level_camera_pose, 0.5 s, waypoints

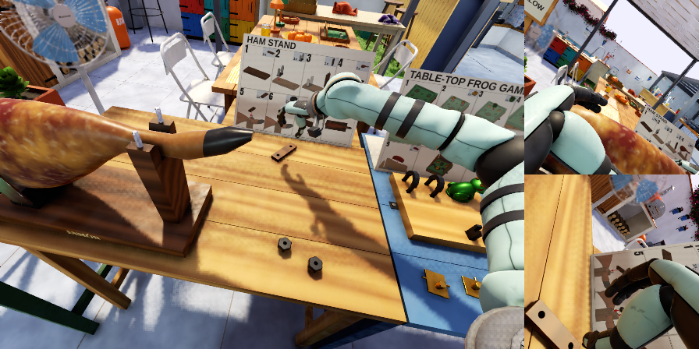R 111 363 531, 2 97 26, -73 -16 67, 44, tips 13 11 104, 18 67 105, 3 67 105. L -446 186 230, 96 6 29, 29 6 -96, 81, tips 12 18 99, 18 -97 100, 4 -98 101. Base. Head -21 34. Camera 474, 6 73 69, 100 -8 0
R528591383502597526427484567044t500500500i500500500m500500500 L389546308596506529529506404081t500500500i500500500m500500500 B500500500 E500500

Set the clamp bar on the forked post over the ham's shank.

R528603387511599512427500569044 L388546307596506529529506404081i500499500 E500501
